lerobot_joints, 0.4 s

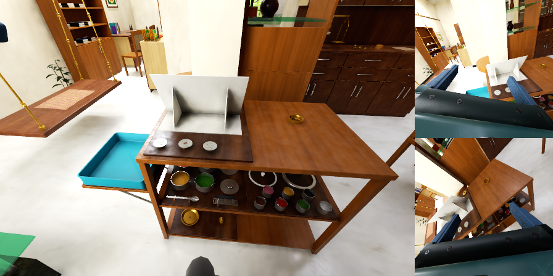R joints 83 113 -28 140 -83 79 74, 310 -385 419, 83 -14 -53, -41 -81 -42, 110. L joints 63 64 8 142 -110 93 17, 362 287 507, 98 -17 -10, -19 -88 -43, 110. Torso joints 362. Base. Camera 115 -3 503, 79 -3 -61, -3 -100 0
{"right_j1.pos": 82.6, "right_j2.pos": 112.7, "right_j3.pos": -27.6, "right_j4.pos": 140.0, "right_j5.pos": -83.4, "right_j6.pos": 79.3, "right_j7.pos": 74.3, "right_grip.pos": 100, "left_j1.pos": 62.6, "left_j2.pos": 64.0, "left_j3.pos": 8.5, "left_j4.pos": 141.8, "left_j5.pos": -109.7, "left_j6.pos": 93.2, "left_j7.pos": 17.0, "left_grip.pos": 100, "t1.pos": 361.8, "forward.pos": 0.0, "left.pos": 0.0, "turn_left.pos": 0.0}

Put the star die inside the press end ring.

{"right_j1.pos": 82.4, "right_j2.pos": 112.4, "right_j3.pos": -27.4, "right_j4.pos": 139.9, "right_j5.pos": -83.5, "right_j6.pos": 79.4, "right_j7.pos": 74.4, "right_grip.pos": 100, "left_j1.pos": 62.5, "left_j2.pos": 63.9, "left_j3.pos": 8.5, "left_j4.pos": 141.7, "left_j5.pos": -109.7, "left_j6.pos": 93.2, "left_j7.pos": 16.9, "left_grip.pos": 100, "t1.pos": 361.9, "forward.pos": 90.8, "left.pos": -48.0, "turn_left.pos": 2.8}
